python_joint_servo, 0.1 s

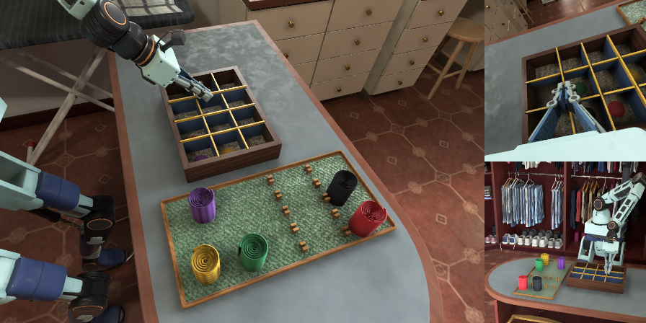R joints -73 54 -52 127 147 28 75, 538 205 70, 64 10 -76, 15 -99 0, 2. Torso joints 372. Base. Camera 507 -398 567, 14 58 -80, 98 -19 3
arm.servo_j([-1.272, 0.942, -0.901, 2.213, 2.566, 0.483, 1.305])
arm.gripper.move(0.002)
torso.move(0.372)
base.move(0.000, 0.000, 0.000)

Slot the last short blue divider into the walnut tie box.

arm.servo_j([-1.271, 0.962, -0.896, 2.210, 2.581, 0.494, 1.304])
arm.gripper.move(0.000)
